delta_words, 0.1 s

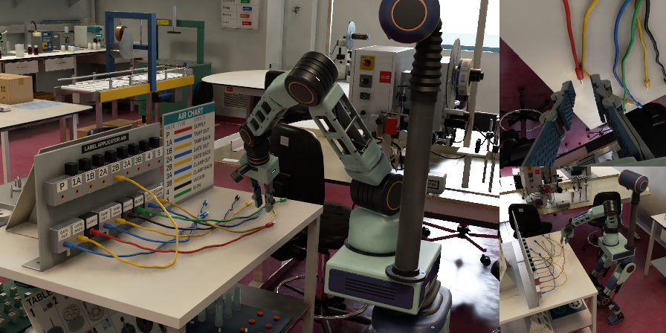R 61 585 1781, 12 87 47, -82 -18 55, 26. Base. Camera 678, 1 26 97, 100 -3 0

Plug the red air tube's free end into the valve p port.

R right 13 down 24 away 4 cw 6 tipleft 1 B500500500
